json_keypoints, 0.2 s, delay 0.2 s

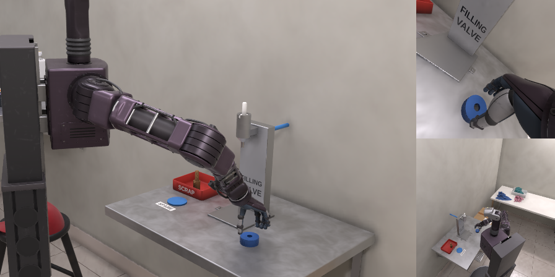R 504 -164 50, 0 0 -100, 94 34 0, 59, tips 13 6 106, 18 76 107, 3 79 106, -11 81 102, -23 81 89. Base. Camera -78 -1536 775, 30 91 -29, 95 -30 3
{"arm": {"points": [504.0, -164.0, 169.7, 466.6, -177.5, 49.8, 541.3, -150.7, 49.7], "thumb": [12.8, 5.5, 106.1], "index": [17.8, 76.3, 106.6], "middle": [3.3, 78.6, 105.5], "ring": [-10.7, 80.7, 102.3], "little": [-23.2, 81.0, 89.3]}, "base": [0.0, 0.0, 0.000]}

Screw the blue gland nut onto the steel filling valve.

{"arm": {"points": [504.2, -164.0, 136.1, 469.5, -176.8, 16.1, 538.8, -151.2, 16.1], "thumb": [12.9, 6.0, 105.7], "index": [17.7, 77.2, 106.3], "middle": [3.0, 77.0, 105.5], "ring": [-10.8, 80.2, 102.4], "little": [-23.2, 81.3, 89.8]}, "base": [-0.1, 0.1, 0.000]}
